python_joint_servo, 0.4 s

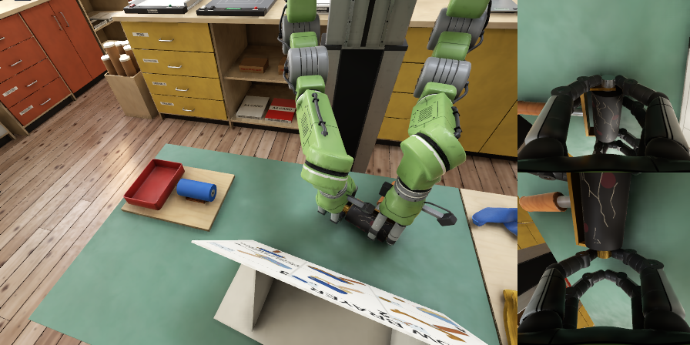R joints -12 0 72 18 70 -138 95, 457 -44 30, -36 21 -91, 80 -42 -42, 15, tips 19 -14 146, 18 17 146, -18 7 143, -18 -5 142. L joints -17 -6 65 43 135 127 -60, 514 68 32, 0 0 -100, 85 -53 0, 16, tips 19 22 146, 18 -10 147, -18 -40 146, -18 36 146. Torso joints 676. Base. Camera 884 -123 603, -65 -20 -73, -21 97 -8
right.servo_j([-0.210, -0.001, 1.252, 0.321, 1.221, -2.410, 1.666])
right.gripper.move(0.015)
right.move_thumb(0.019, -0.014, 0.146)
right.move_index(0.018, 0.017, 0.146)
right.move_middle(-0.018, 0.007, 0.143)
right.move_ring(-0.018, -0.005, 0.142)
left.servo_j([-0.291, -0.110, 1.140, 0.742, 2.359, 2.209, -1.047])
left.gripper.move(0.016)
left.move_thumb(0.019, 0.022, 0.146)
left.move_index(0.018, -0.010, 0.147)
left.move_middle(-0.018, -0.040, 0.146)
left.move_ring(-0.018, 0.036, 0.146)
torso.move(0.676)
base.move(0.000, 0.000, 0.000)

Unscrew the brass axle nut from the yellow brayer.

right.servo_j([-0.578, -0.556, 1.329, 0.994, 0.357, -1.983, 1.687])
right.gripper.move(0.000)
right.move_thumb(0.019, 0.000, 0.141)
right.move_index(0.018, -0.003, 0.138)
right.move_middle(-0.018, -0.002, 0.138)
right.move_ring(-0.018, 0.004, 0.138)
left.servo_j([-0.290, -0.105, 1.138, 0.737, 2.358, 2.209, -1.049])
left.gripper.move(0.001)
left.move_thumb(0.019, 0.010, 0.142)
left.move_index(0.017, 0.007, 0.139)
left.move_middle(-0.019, -0.020, 0.143)
left.move_ring(-0.019, 0.017, 0.142)
